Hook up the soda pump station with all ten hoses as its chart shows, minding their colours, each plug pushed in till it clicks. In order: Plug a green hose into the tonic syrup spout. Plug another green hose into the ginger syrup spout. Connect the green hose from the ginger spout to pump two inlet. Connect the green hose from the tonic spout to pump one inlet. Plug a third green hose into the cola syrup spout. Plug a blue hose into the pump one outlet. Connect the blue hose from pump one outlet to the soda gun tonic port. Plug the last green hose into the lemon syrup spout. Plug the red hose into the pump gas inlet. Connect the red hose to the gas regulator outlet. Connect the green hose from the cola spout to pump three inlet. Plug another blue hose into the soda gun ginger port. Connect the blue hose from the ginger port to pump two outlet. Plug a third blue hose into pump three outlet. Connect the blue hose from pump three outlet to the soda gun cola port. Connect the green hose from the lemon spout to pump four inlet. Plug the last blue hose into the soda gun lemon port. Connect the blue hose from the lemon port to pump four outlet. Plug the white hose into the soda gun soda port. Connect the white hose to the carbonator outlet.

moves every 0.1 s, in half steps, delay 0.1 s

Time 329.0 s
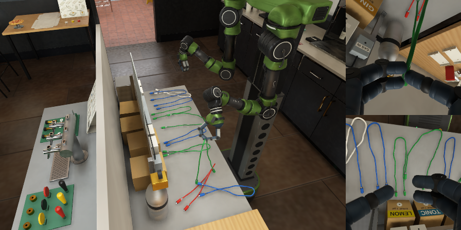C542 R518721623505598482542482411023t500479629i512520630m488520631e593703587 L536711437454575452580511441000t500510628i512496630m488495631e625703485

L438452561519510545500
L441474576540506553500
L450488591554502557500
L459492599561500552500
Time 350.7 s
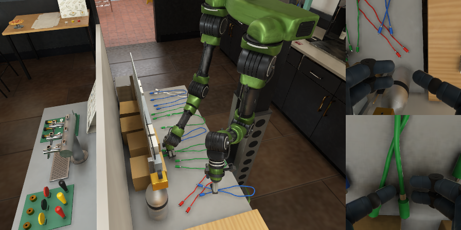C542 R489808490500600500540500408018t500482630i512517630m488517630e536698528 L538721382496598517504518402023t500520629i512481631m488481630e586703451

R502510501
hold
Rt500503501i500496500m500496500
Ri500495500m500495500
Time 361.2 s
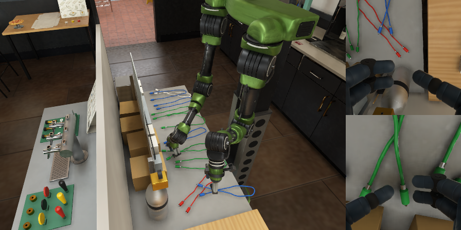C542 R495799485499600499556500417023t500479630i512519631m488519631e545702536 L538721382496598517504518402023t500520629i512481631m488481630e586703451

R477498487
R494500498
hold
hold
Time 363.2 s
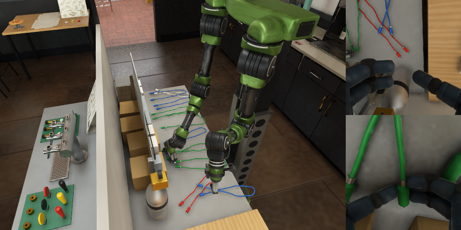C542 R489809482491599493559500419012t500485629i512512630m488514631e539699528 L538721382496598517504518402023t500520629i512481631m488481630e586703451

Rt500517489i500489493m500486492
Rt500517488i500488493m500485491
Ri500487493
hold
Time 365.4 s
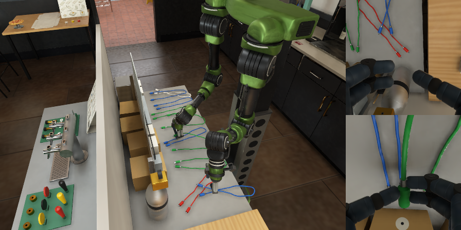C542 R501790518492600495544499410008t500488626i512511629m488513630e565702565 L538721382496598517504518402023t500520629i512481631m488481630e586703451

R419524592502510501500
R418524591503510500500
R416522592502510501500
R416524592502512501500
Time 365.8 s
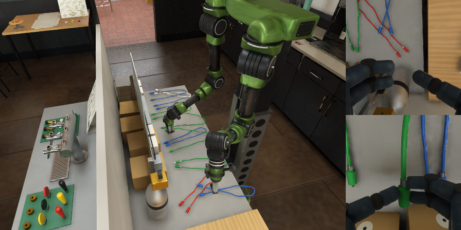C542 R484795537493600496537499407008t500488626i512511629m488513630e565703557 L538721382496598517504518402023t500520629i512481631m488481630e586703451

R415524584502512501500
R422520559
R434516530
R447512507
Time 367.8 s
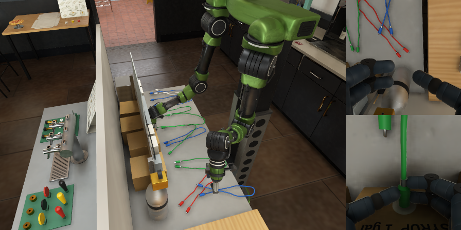C542 R457800545495600499532501405007t500488626i512512629m488513630e537702547 L539721382496598517504517402023t500520629i512481631m488481630e586703451

hold
hold
R488498499 L487526523498502499500
R497498500t500514491i500487493 L481554548
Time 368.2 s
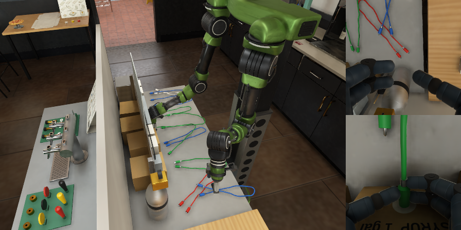C542 R457800545495600499532501405007t500488626i512512629m488513630e537702547 L539722383496598517504517402023t500520629i512481631m488481630e587703452

R499498502t500510495i500492495m500489494 L475580574496504499500
Rt500500501i500501499m500499498 L477590586494506498500
Rt500493503i500507501m500505500 L476594590493506500500
Rt500491504i500507501m500506500 L473594588494506501500
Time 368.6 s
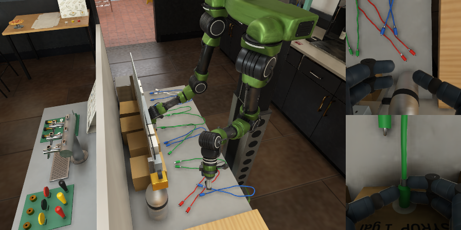C542 R457800545495600499532501405010t500487627i512513630m488515631e538702548 L534735395498599515501515401023t500520629i512481631m488481630e596701459

R498498499t500491503i500507501m500505500 L477596589494506501500
Rt500496501i500503500m500503500 L483596591494506501500
Rt500499500m500501500 L486596593494506501500
R500496500t500501500i500499500 L486596593494504501500
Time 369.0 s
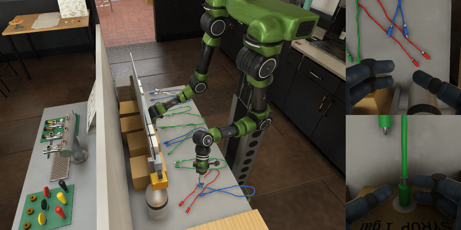C542 R457800545495600499532500405025t500478630i512520631m488520631e538702548 L530755413499600510497510401023t500520629i512481631m488481630e611698457

R498480499 L483598591496504499500
R503462500 L482598589496506499500
R530444508 L480596591497506500500
R563434520498500499500 L479596593496506502500
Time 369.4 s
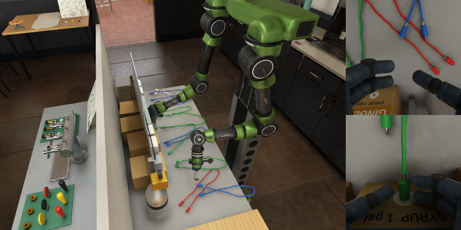C542 R458794545495600499532501405023t500479630i512519631m488520631e542703549 L526773429500600506494506400023t500520629i512481631m488481630e612698446

R576420539497498498500 L479596593496506502500
R568404552494496498500 L481594594496506499500
R554394561492494497500 L480588598496504499500
R543388566494494495500 L476580600496504499500
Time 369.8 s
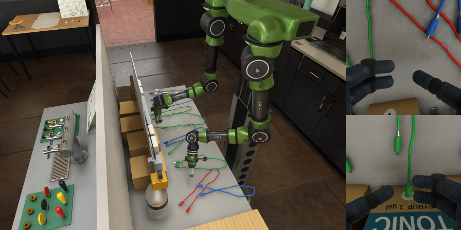C542 R469778553496600496534497406023t500479630i512519631m488520631e560703553 L522790446500600502490502400023t500520629i512481631m488481630e600701439

R536386568494494495500 L476562597497504500500
R534386567494494495500 L480544585498504499500
R536386568494494495500 L487522556
R537384566492494497500 L495508526
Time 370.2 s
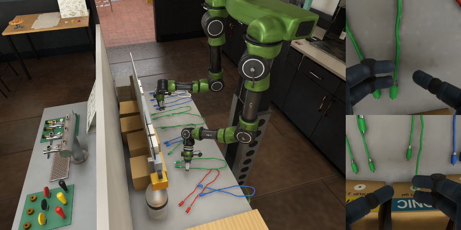C542 R474761564498600492537493407023t500479630i512519631m488520631e567703553 L518799460500600500488500401023t500520629i512481631m488481630e589703441

R538384565492494497500
R537384564494494495500
R536386565494494495500
R531388564494494495500
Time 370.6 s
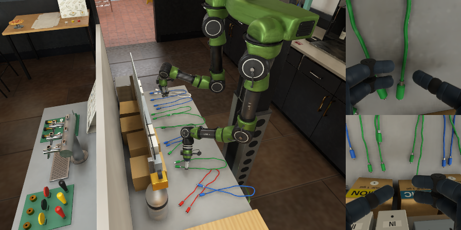C542 R481737577501599486540487409023t500479630i512519631m488520631e568702549 L518799462501600500488500401023t500520629i512481631m488481630e586703442

R529400558494494495500
R523416548
R517448531498496496500
hold
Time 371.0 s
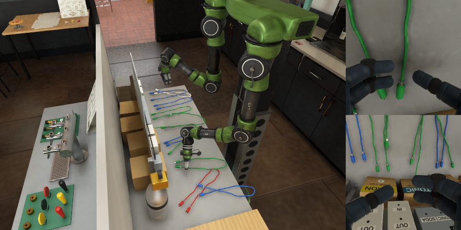C542 R485722586504599483543483411023t500479630i512519631m488520631e561703549 L518799462501600500488500401023t500520629i512481631m488481630e586703442

hold
hold
hold
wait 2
R502498497
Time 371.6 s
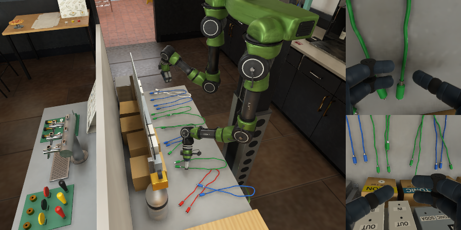C542 R485721586505598483543483411023t500479630i512519631m488520631e560703550 L518799462501600500488500401023t500520629i512481631m488481630e586703442

hold
hold
hold
L504512498499500502500t500497500i500503500m500503500
L505522496t500498499i500502500m500502500
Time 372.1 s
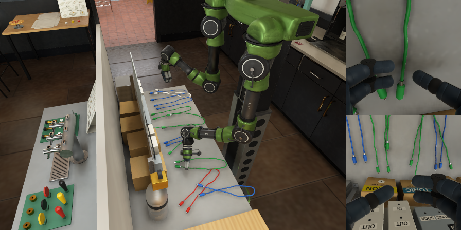C542 R485721586505598483543483411023t500479630i512519631m488520631e561703550 L518800462501600500488500401023t500520629i512481631m488481630e586703442

L505530496499502502500t500498500i500502500m500502500
L505530496t500497499i500502499m500502499
L505530496t500500501i500501500m500500501
L504528498m500501500
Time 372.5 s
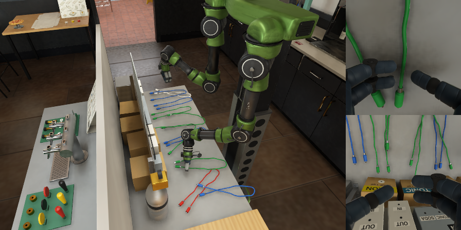C542 R485721586505598483543483411023t500479630i512519631m488520631e561703550 L519805461500600499487499401017t500517629i512483630m488483630e584703443

L503524500t500501500
L503520500
hold
hold
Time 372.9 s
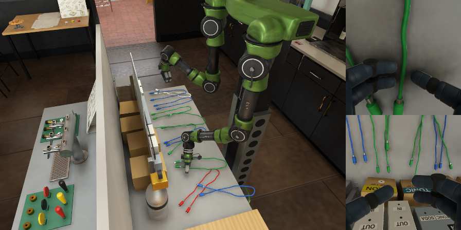C542 R485721586505598483543483411023t500479630i512519631m488520631e561703550 L519809461500600499487499401017t500518629i512484630m488484630e582703444

L503504500502500501500t500500501
Lt500497501i500504500m500504500
Li500505500m500505500
Lt500497501i500505500
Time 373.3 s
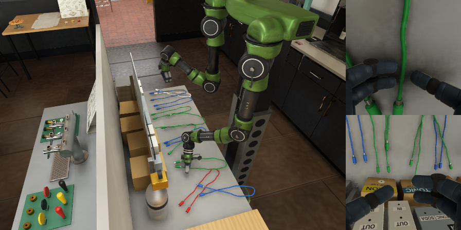C542 R485721586505598483543483411023t500479630i512519631m488520631e561703550 L519809461499600499487499401014t500516628i512485630m488485630e583703444

Lt500497501i500505500m500505500
Lt500497501i500505500m500505500
Lt500497501i500505500m500505500
Lt500497501i500505500m500505500
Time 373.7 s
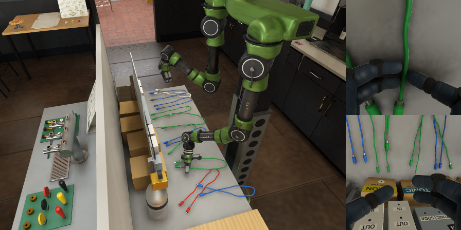C542 R485721586505598483543483411023t500479630i512519631m488520631e561703550 L519809461499600500487499401004t500512628i512491630m488491630e583703444

Lt500497501i500505500m500505500
Lt500501501i500505500m500505500
Li500506499m500506499
Li500501499m500506499
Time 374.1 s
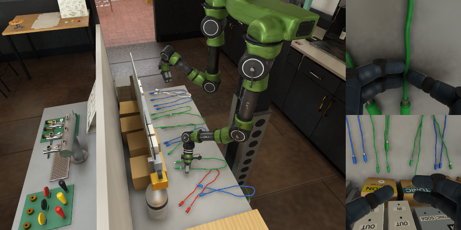C542 R486721586505598483543483411023t500479630i512519631m488520631e561703550 L519809461499600500487500401001t500512629i512494632m488494632e583703444

Lt500497499i500503498m500503498
Lt500493497i500505497m500504497
Lt500491495i500507495m500506495
Li500507496
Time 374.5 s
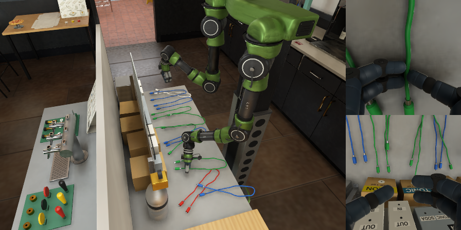C542 R485721586505598483543483411023t500479630i512519631m488520631e561703550 L519809461499600500487499401000t500512629i512495631m488495631e583703444

Lm500506496
hold
hold
hold
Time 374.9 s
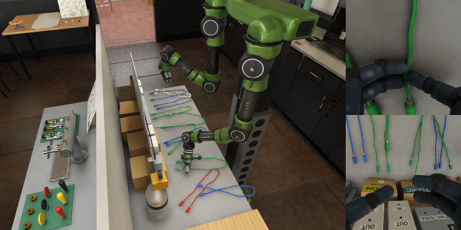C542 R485721586505598483543483411023t500479630i512519631m488520631e561703550 L519809461499600500487500401000t500512628i512495630m488495630e583703444

L502498494500498500500
L501494488500494500500
L501494486500476500500
L500494487500460500500
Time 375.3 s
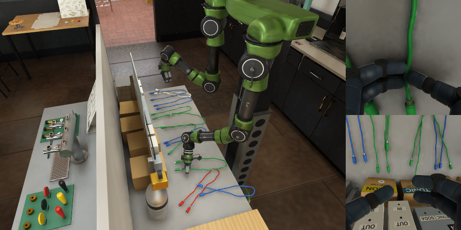C542 R485721586505598483543483411023t500479630i512519631m488520631e560703550 L519809460500600500492500400000t500512628i512495630m488495630e583703444

L500496490500464500500
hold
hold
hold
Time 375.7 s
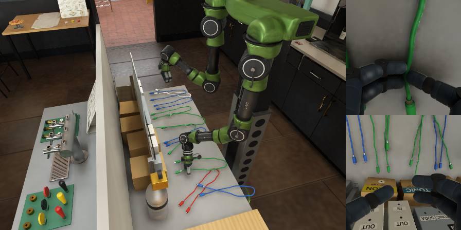C542 R485721586505598483543483411023t500479630i512519631m488520631e560703550 L519808458500600500508500400000t500512628i512495630m488495630e581703445

hold
Lt500496498i500501498m500501498
Lt500503500i500492500m500492500
Lt500508501i500486500m500487500
Lt500509501i500487500m500487500
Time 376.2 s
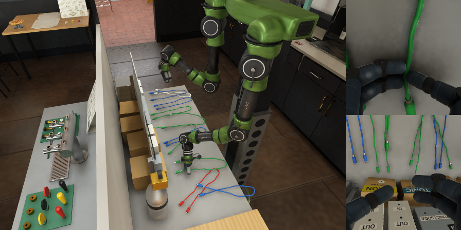C542 R485721586505598483543483411023t500479630i512519631m488520631e560703550 L519808458500600500508500400005t500513628i512491630m488491630e581703445

Lt500506501
Lm500496500
Li500499500
L501498498
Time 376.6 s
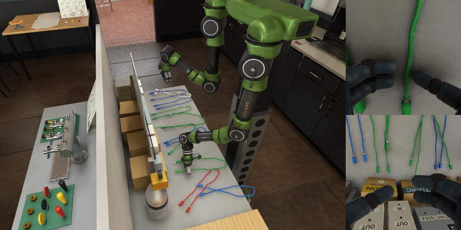C542 R485721586505598483543483411023t500479630i512519631m488520631e561703550 L519808458500600500508500400023t500520629i512480630m488481630e581703445

L501482498
L503464500
L502450501
L503450500
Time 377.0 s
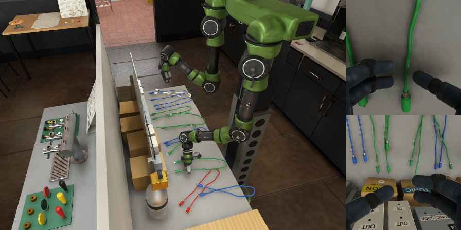C542 R485721586505598483543483411023t500479630i512519631m488520631e560703550 L518803458500600500508500400023t500520629i512481630m488481630e584703444

L503466500
hold
hold
hold
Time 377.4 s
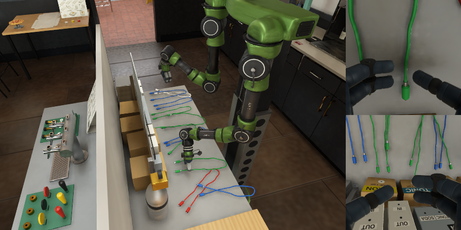C542 R485721586505598483543483411023t500479630i512519631m488520631e560703550 L519799458500600500508500400023t500520629i512481630m488481630e586703443

L473498492499494504500
L445498486498488509500
L426500481499484512500
L427502479499484512500
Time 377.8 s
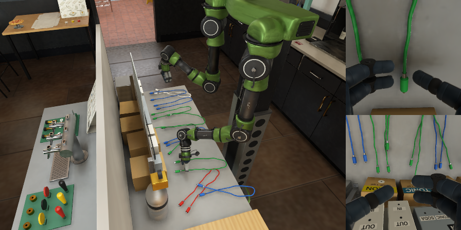C542 R485721586505598483543483411023t500479630i512519631m488520631e561703550 L511799456496600499514500401023t500520629i512481630m488481630e581703445

L451500485498488509500
L478498493
hold
hold
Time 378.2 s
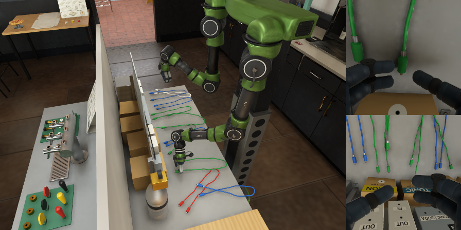C542 R485721586505598483543483411023t500479630i512519631m488520631e561703550 L504799454492600498519499402023t500520629i512481630m488481630e577703447

L503500500
L503504500
L503518500503500500500
L503534500
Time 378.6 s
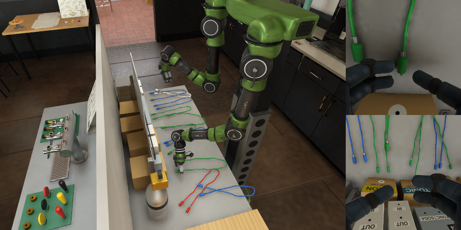C542 R485721586505598483543483411023t500479630i512519631m488520631e561703550 L505800454492600498519500402023t500520629i512481630m488481630e577703447

L503542500
L503540500
L504534501
L502526501
